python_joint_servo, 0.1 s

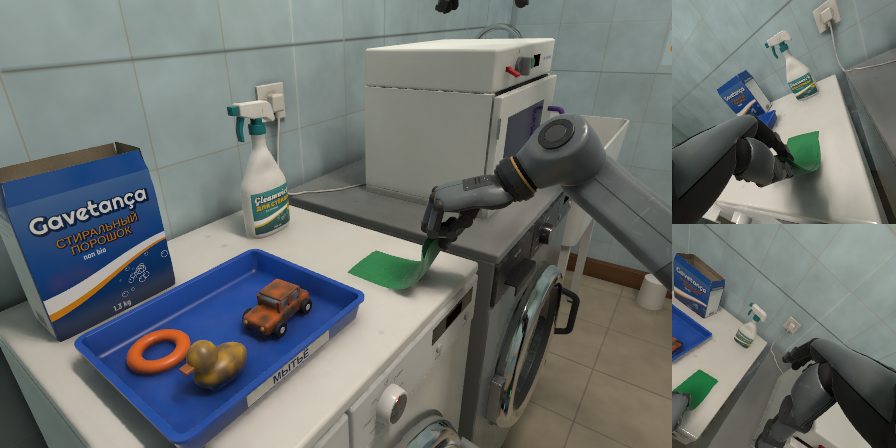R joints 99 46 -57 98 -107 98 -110, 501 35 417, 0 0 -100, 100 0 0, 96, tips 17 -13 122, 29 106 123, 6 107 125, -18 107 121. L joints -9 18 -36 123 -34 -79 69, 476 165 75, 26 0 -96, -84 -49 -23, 0, tips 16 -42 124, 24 -57 125, 6 -44 74, -13 -40 66. Torso joints 722. Camera 212 734 396, 59 -69 -43, -77 -63 -4
right.servo_j([1.730, 0.801, -0.993, 1.706, -1.863, 1.711, -1.927])
right.gripper.move(0.096)
right.move_thumb(0.017, -0.013, 0.122)
right.move_index(0.029, 0.106, 0.123)
right.move_middle(0.006, 0.107, 0.125)
right.move_ring(-0.018, 0.107, 0.121)
left.servo_j([-0.159, 0.308, -0.633, 2.152, -0.601, -1.374, 1.200])
left.gripper.move(0.000)
left.move_thumb(0.016, -0.042, 0.124)
left.move_index(0.024, -0.057, 0.125)
left.move_middle(0.006, -0.044, 0.074)
left.move_ring(-0.013, -0.040, 0.066)
torso.move(0.722)

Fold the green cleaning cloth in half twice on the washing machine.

right.servo_j([1.730, 0.801, -0.993, 1.708, -1.863, 1.711, -1.925])
left.servo_j([-0.055, 0.256, -0.588, 2.133, -0.489, -1.513, 1.090])
left.move_thumb(0.018, -0.052, 0.120)
left.move_index(0.024, -0.047, 0.122)
left.move_middle(0.006, -0.044, 0.071)
left.move_ring(-0.013, -0.040, 0.063)
